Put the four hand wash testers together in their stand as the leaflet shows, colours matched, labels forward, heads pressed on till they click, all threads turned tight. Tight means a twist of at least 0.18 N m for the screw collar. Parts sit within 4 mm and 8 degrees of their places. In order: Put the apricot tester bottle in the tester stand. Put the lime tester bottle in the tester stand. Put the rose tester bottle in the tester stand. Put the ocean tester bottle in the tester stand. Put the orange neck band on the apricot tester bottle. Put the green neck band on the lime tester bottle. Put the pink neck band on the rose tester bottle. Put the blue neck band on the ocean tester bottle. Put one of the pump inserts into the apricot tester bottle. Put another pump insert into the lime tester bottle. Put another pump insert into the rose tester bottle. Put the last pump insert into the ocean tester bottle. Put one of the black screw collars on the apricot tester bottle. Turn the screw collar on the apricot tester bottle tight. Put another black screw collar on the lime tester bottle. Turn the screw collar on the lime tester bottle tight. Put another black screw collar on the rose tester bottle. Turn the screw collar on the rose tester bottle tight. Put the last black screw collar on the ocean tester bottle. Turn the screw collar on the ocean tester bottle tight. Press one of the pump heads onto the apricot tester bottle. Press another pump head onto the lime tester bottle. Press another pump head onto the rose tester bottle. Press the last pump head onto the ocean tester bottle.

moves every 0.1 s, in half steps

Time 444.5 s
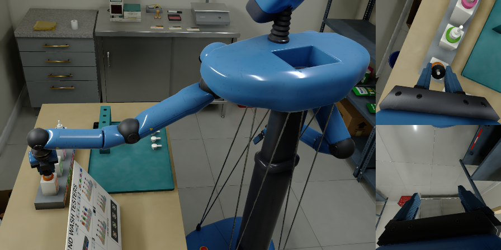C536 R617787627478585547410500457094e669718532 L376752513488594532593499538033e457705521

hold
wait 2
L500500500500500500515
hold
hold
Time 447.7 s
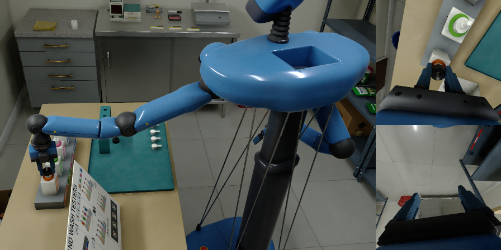C536 R617787627478585547410500457094e669718532 L376754512500600500593500536033e454703531

L500500500500524500500
L502500500500564500500
L502498500500590500500
L502500500500598500500
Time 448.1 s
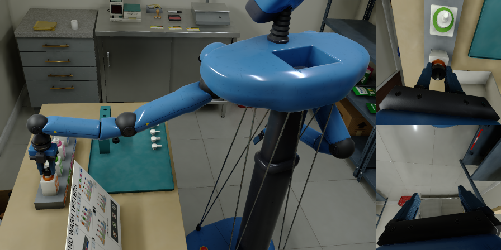C536 R617787627478585547410500457094e669718532 L377754512500600500600500495033e454704531

L502500500500598500500
L502498498500598500500
L502498498500600500500
L502498498500600500500
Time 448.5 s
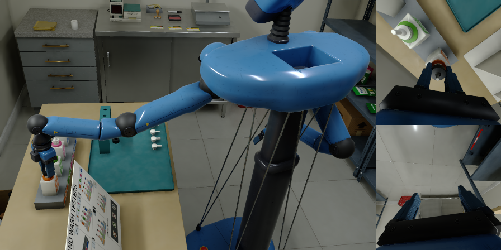C536 R617787627478585547410500457094e669718532 L377755512500600500568500427033e454704531

L500500498500600500500
L500500498500600500500
L500498498500598500500
L498500498500598500500
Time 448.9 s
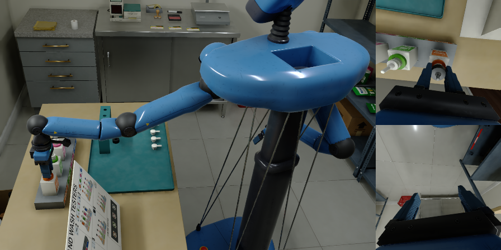C536 R617787627478585547410500457094e669718532 L377755511500600500508500400033e454704530

L498500498500600500500
L498500498500600500500
L498500498500600500500
L498500498500600500500
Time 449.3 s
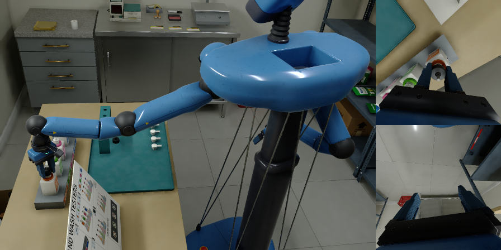C536 R617787627478585547410500457094e669718532 L377755511501600500437500423033e454702530

L498500500500600500500
L498500500500598500500
L498500500500598500500
L498500502500600500500
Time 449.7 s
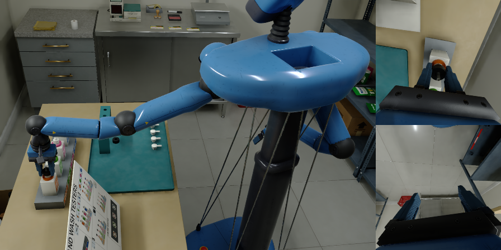C536 R617787627478585547410500457094e669718532 L376755511500600500401500488033e453702530

L498500502500600500500
L498500502500600500500
L498500502500600500500
L498500502500600500500
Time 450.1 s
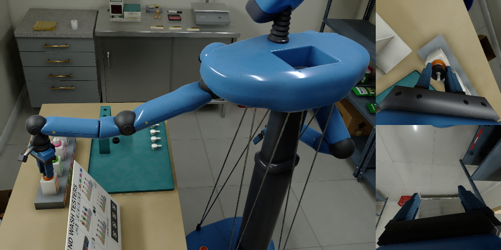C536 R617787627478585547410500457094e669718532 L376755511500600499427501568033e453702530

L498500502500576500500
L500500502500536500500
hold
hold
